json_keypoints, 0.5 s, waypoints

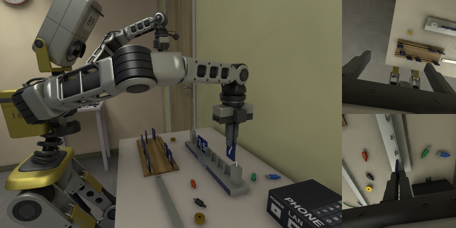R 583 -301 154, 0 0 -100, 100 3 0, 5. L 480 180 411, 0 0 -100, 0 -100 0, 110. Base. Camera 278 -754 392, 23 94 -26, 97 -25 -4
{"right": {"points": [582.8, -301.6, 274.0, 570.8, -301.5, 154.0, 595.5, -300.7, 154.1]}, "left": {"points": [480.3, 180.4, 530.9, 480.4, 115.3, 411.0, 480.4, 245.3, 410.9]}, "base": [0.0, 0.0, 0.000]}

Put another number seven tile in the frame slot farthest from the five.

{"right": {"points": [583.6, -300.1, 230.2, 573.6, -300.1, 110.2, 593.6, -299.6, 110.3]}, "left": {"points": [479.8, 179.9, 531.3, 480.2, 114.8, 411.4, 480.3, 244.8, 411.3]}}
